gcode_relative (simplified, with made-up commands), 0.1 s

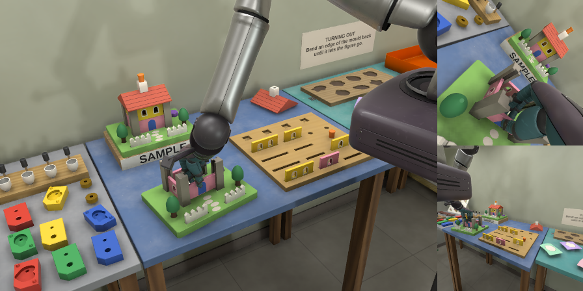R 491 246 56, -1 -18 -98, 99 -13 2, 4, tips 15 37 125, 24 55 126, 6 56 125, -10 41 59, -21 40 54. Base. Camera -181 748 671, 64 -56 -52, -67 -74 -4

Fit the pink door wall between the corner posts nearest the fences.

G91 G1 X0.0 Y0.1 Z-0.6 A0.0 B0.0 C0.0 S0.0
